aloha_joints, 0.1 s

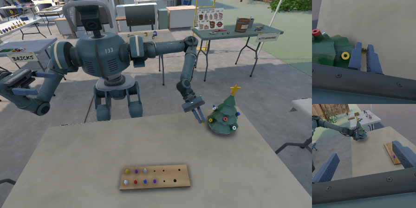R joints 40 29 8 116 -70 88 -25, 401 -155 370, 12 98 -14, 99 -12 3, 110. L joints 62 97 -87 120 -156 47 38, 434 512 85, 68 35 -64, -11 -82 -56, 12. Torso joints 313. Base. Camera 922 237 659, -75 6 -66, 11 99 -4
[1.080, 1.697, -1.511, 2.099, -2.718, 0.816, 0.658, 0.11, 0.690, 0.508, 0.134, 2.025, -1.226, 1.537, -0.433, 1.00, 0.313, 0.000, 0.000, 0.000]

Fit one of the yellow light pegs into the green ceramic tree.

[1.081, 1.754, -1.478, 2.061, -2.630, 0.743, 0.564, 0.00, 0.690, 0.508, 0.133, 2.024, -1.226, 1.537, -0.434, 1.00, 0.313, 0.000, 0.000, 0.000]
